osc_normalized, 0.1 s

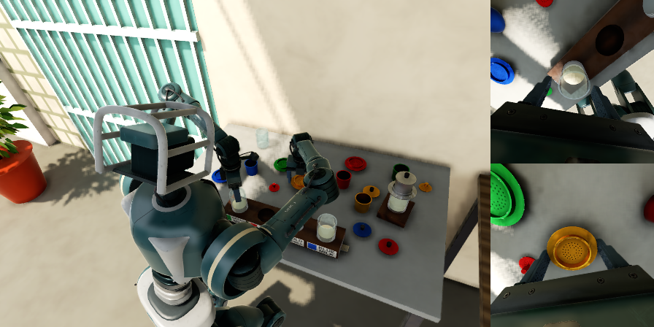R 551 -2 33, 0 0 -100, 51 -86 0, 87. L 289 89 135, 0 0 -100, -60 -80 0, 76. Base. Camera -143 -558 964, 45 59 -67, 72 -69 -13

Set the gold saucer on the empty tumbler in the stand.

[-0.047, -0.028, 0.073, 0.001, -0.002, 0.036, -0.48, 0.094, 0.065, 0.024, -0.012, -0.011, 0.000, -0.38, 0.000, 0.000, 0.000]
